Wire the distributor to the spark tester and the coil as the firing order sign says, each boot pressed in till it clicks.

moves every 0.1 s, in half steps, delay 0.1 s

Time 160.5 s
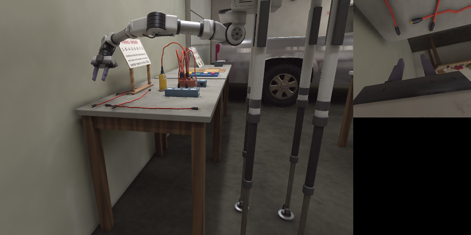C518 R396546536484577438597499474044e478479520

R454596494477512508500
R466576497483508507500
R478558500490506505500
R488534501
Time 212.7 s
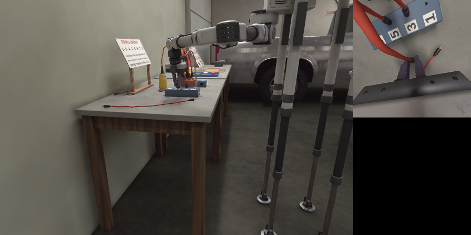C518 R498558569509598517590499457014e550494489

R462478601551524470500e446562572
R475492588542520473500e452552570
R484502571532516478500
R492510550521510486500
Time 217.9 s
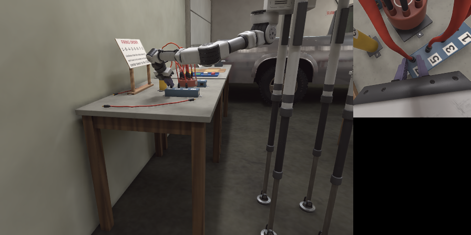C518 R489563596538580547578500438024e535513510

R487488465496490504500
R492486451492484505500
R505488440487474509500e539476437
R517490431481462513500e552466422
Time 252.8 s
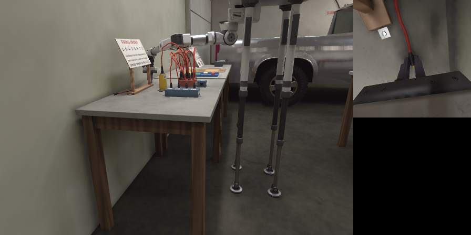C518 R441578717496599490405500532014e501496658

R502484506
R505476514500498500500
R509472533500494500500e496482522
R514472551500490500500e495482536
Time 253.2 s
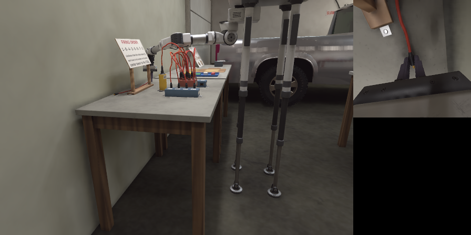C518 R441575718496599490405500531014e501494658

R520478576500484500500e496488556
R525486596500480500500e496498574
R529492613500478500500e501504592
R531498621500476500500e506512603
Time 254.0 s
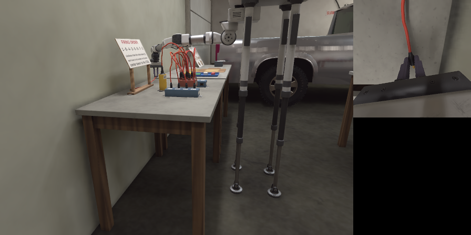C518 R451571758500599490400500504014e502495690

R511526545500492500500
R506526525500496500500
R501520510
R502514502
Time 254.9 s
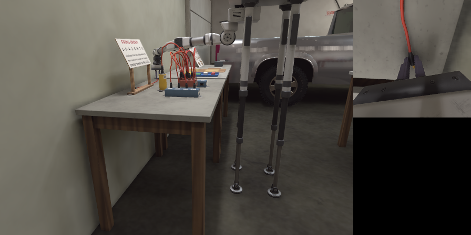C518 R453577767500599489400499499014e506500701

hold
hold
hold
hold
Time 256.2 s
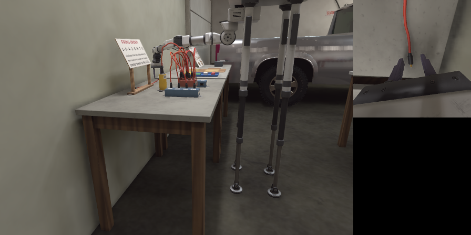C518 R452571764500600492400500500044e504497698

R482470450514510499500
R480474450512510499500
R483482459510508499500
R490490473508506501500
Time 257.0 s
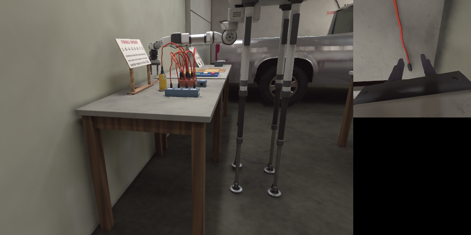C518 R448564752499600504400499509044e500493677

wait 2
B499498500
B496492500
B492483500
B487474500
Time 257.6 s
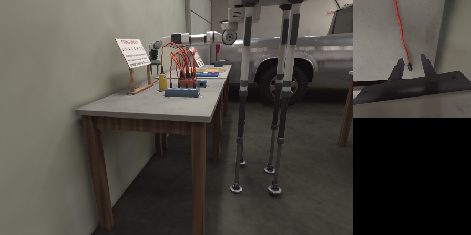C518 R448564752500600504400499509044e501493678

B483467500
B481463500
B480461500
B480461500
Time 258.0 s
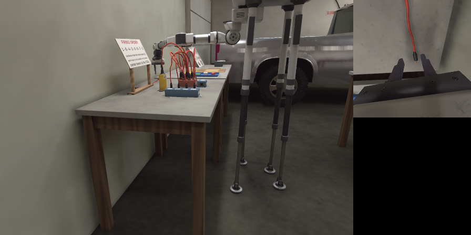C518 R458564763500600504400499509044e510493688

B481463501
B484468501
B487475500
B492483500
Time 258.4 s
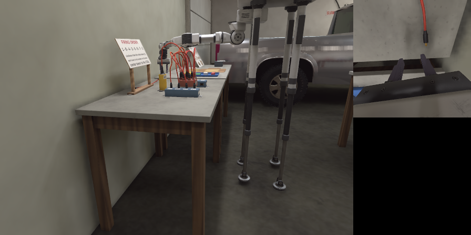C518 R469564775499600503400499509044e521493700

B496492500
hold
hold
hold
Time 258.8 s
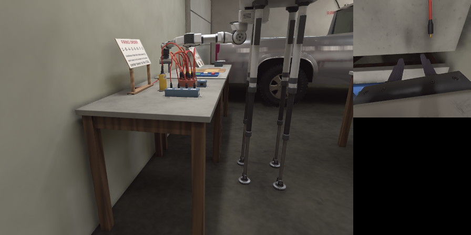C518 R472564779499600503400499509044e524493704

hold
hold
hold
hold
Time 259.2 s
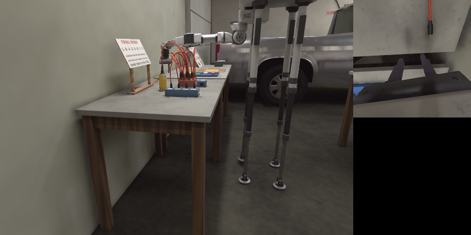C518 R472564779500600504400499509044e524493704

R496500498504500498500
R492500495510500497500
R483502489520502498500
R475504484532502497500
R462506475548504496500
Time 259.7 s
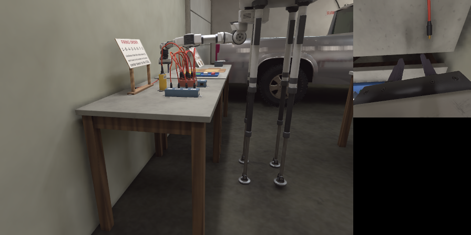C518 R470564778501599511400500509044e524495701

R454506470561504493500
R449506466567504493500e518572425
R450504466565504493500
R456504470555502494500
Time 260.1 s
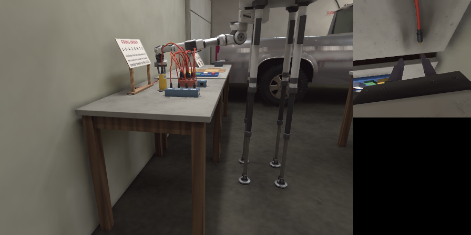C518 R462565772506588547401500512044e526507685

R468504477545502493500
R479504486528502496500
R489502493516502497500
hold
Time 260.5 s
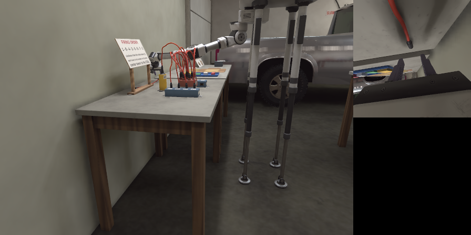C518 R455566768509570571401500513044e529517684

R498500500502500500500
hold
hold
hold
R502506500500500500484
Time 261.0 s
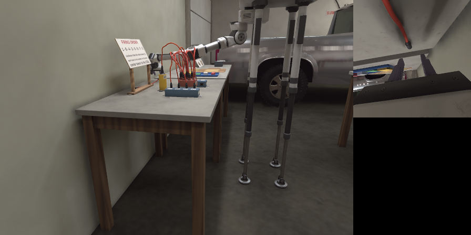C518 R454566767510566574401500514044e529518685

R502514502
R502526502
R502534502
R502536500
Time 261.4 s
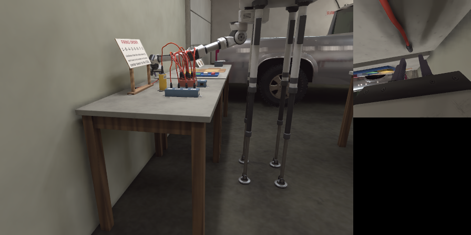C518 R454569767510566574401500514028e529519685

R502532500498500500500
R500522500
R500514500
hold
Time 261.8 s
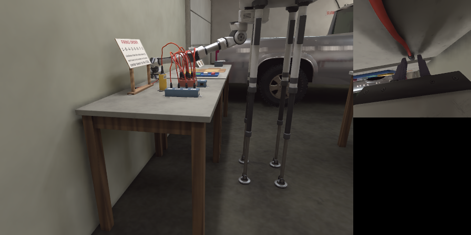C518 R455575768510567574401500514028e530522687

R500502500
R500500500500500500472
hold
hold
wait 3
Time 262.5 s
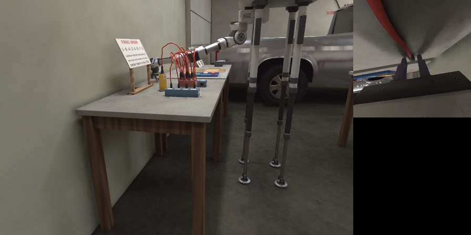C518 R455575768510567574401500514020e530522688

hold
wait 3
R498498502500498500500
R496496506500496500500
R491490513500492500500
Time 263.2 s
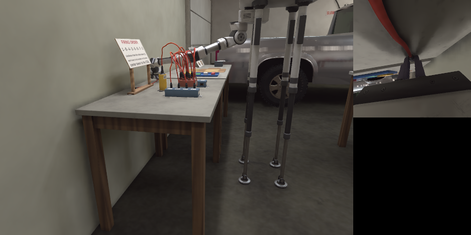C518 R455575768510567574401500513013e530522688

R486486523498488500500
R479478532496484502500
R475472538494480502500
R477462542492480501500e489466513
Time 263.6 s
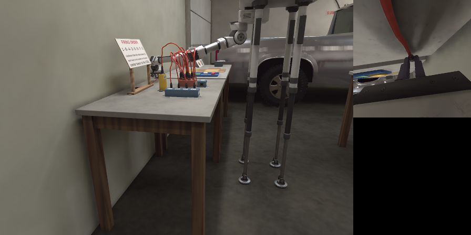C518 R451572773503568573400500504013e529521689

R482454545490482499500e487456517
R493446542484486499500
R501446536480492498500
R508448531480498500500
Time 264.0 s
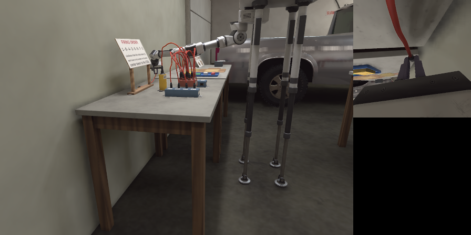C518 R448563781495575566400500493013e527513692

R510456523482500499500
R509470515488500499500
R506482506492500499500
R502494502
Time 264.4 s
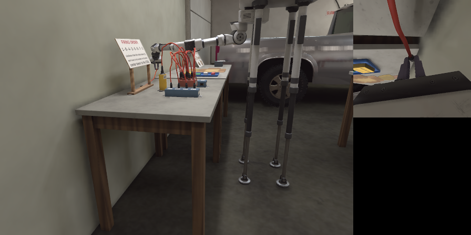C518 R450555785495581558400500492013e525504697

hold
hold
hold
B499500500
B492501500
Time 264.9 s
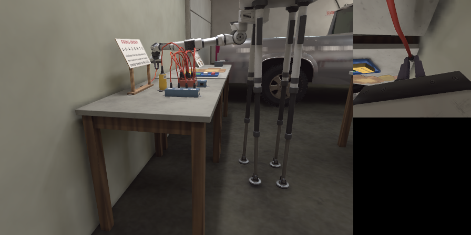C518 R450554786496582557400500492013e525503698

B479503500
B463505500
B449506500
B440506500
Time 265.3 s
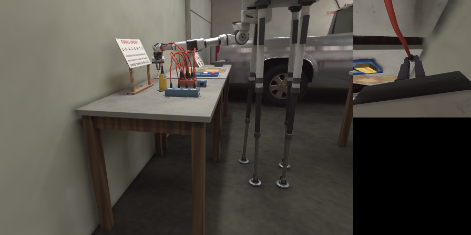C518 R457555783496582557400500492013e532503695

B437507500
B440507500
B448506500
B459504500
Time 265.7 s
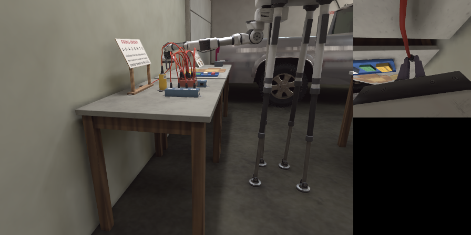C518 R480554774495582557400500492013e555503686

B473503500
hold
hold
hold
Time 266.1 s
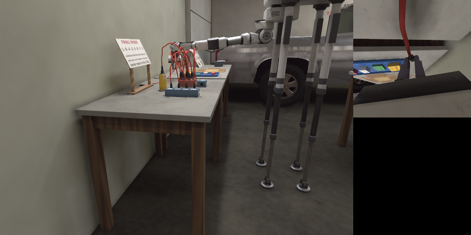C518 R492554769495582557400499492013e566503681

hold
hold
hold
hold
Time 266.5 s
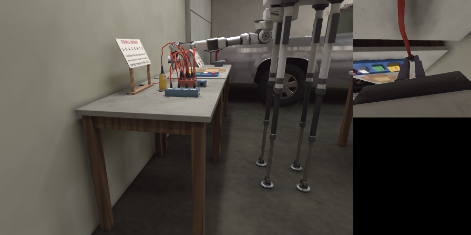C518 R491554770496582557400500492013e566503682

hold
hold
R502496496498504500500
R505492490498508500500
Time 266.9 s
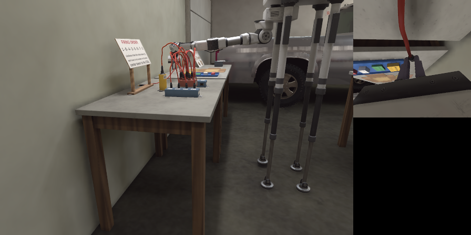C518 R491554770495582557400500492013e566503682

R512480481496518500500
R516468469492530499500
R524454456486544501500
R532444444484554503500
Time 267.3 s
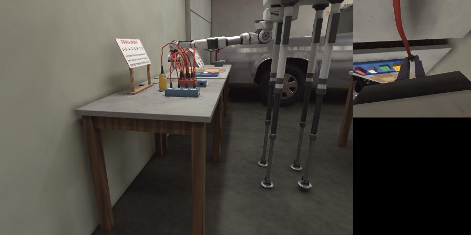C518 R493551766502584555400500504013e566501682

R537436433482562505500
R538432427481568507500
R538428427481570509500e500444498
R538428427483570511500e501442484
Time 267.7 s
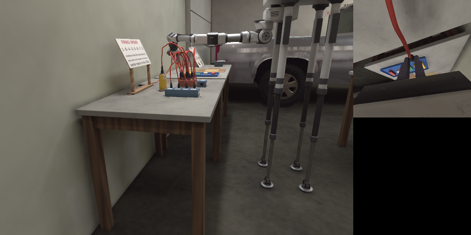C518 R500539753519590540410499544013e565493682

R540428425485570513500e502446468
R538428423485570513500e507450458
R538430423487570515500e512452445
R536428425491570517500e513448439
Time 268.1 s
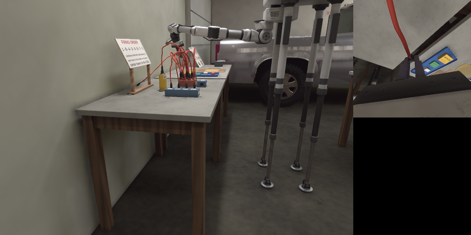C518 R508524739525595519441499581013e566482676

R536430425492570519500e522438429
R534428424494570520500e528434426
R536432423496568520500e534444418
R536434421498568520500e539460411
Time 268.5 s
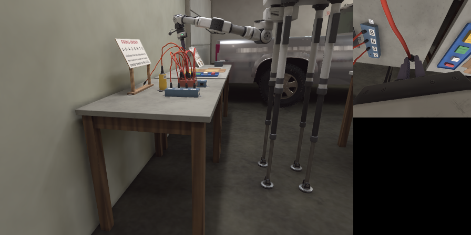C518 R515510724517598503486499599013e570470662

R537444413502568520500e546472399
R539454407504568522500
R542468399508566523500
R544478393512566523500
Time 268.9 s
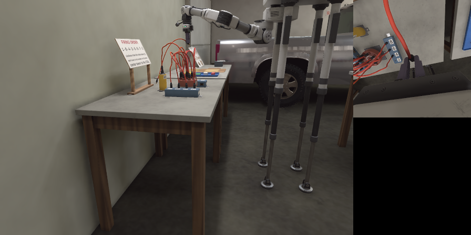C518 R522499706503600499533500594013e579464642

R545486387516566521500e594522371
R547492383519566520500e608524378
R549494383521566518500e605548392
R549496385523564516500e593578409
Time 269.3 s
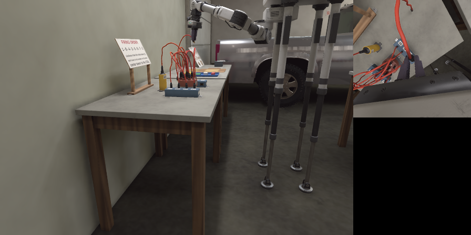C518 R532495684489599512572500569013e597468616

R545504389523558514500e584586428
R542516397523550510500e585572442
R535538408521536508500e582560454
R528558420521520508500e577564462
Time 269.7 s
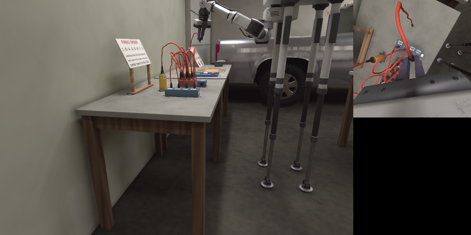C518 R541496662488594532594500535013e616483601

R519584433520502506500e576586472
R514602443518488505500e572596482
R508610450516478505500e575600490
R502612452516472505500e570600499
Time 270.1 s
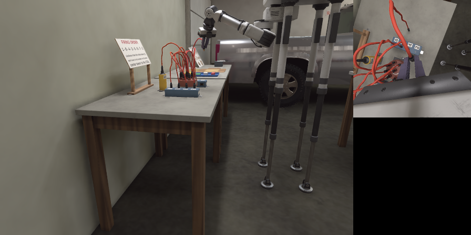C518 R546511648485588546595500531013e631499595

R488600453515466507500e557600511
R474590452513462507500e545594518
R454570452513456509500e529570518
R437554453511452509500
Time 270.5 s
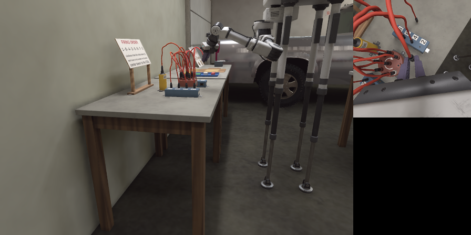C518 R544532638471581550586500551013e643519596

R433538457509454509500
R439532465507460509500
R454524476506470506500
R471520486502480504500
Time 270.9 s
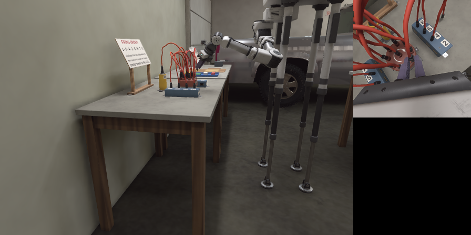C518 R532541630452576544567500574013e645528599

R487514493
R496510498
R500506500502500500500
hold
